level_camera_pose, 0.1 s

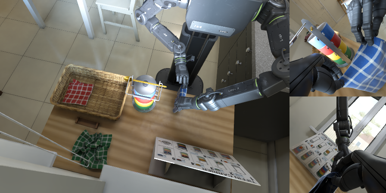R 248 914 487, 4 74 -67, 4 -67 -74, 0, tips 13 35 103, 19 47 104, 5 47 105, -9 36 47, -18 35 43. L 228 930 381, -4 100 1, 95 4 -32, 0, tips 13 -35 103, 19 -48 105, 5 -48 105, -8 -36 47, -19 -35 43. Base. Camera 1069, 4 91 42, 100 -4 0
R562729372504574433504433426000t500500500i500500500m500500500r500500500l500500500 L557733345496600501595504468000t500500500i500500500m500500500r500500500l500500500 B500500500

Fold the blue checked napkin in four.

Rt500505498i499497499m500498499l501499501 Lt501494498i500503499m500503499
